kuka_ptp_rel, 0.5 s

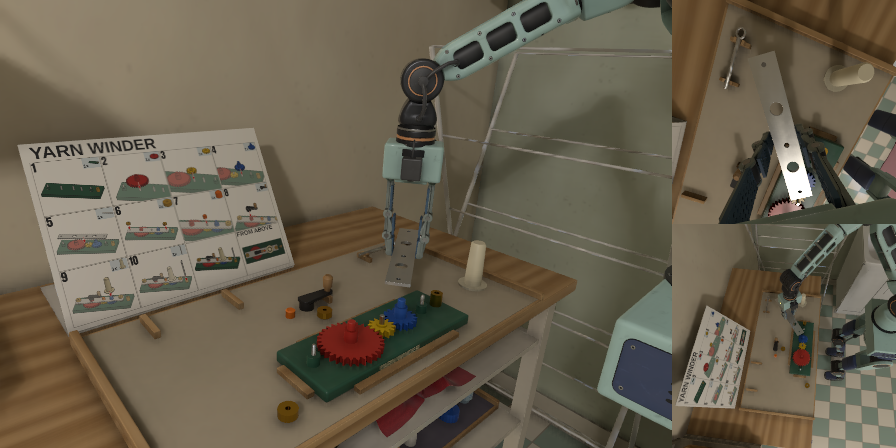R joints 50 54 64 110 120 -58 96, 492 -25 105, 0 -1 -100, -80 -60 0, 39. Torso joints 422. Base. Camera -2 589 416, 70 -63 -34, -66 -75 4

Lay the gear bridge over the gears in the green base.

PTP_REL {A1 -1.33, A2 3.76, A3 6.25, A4 5.36, A5 -5.63, A6 -3.33, A7 -31.54}
GRIP(29.6)
SET_torso({t1 2.1})
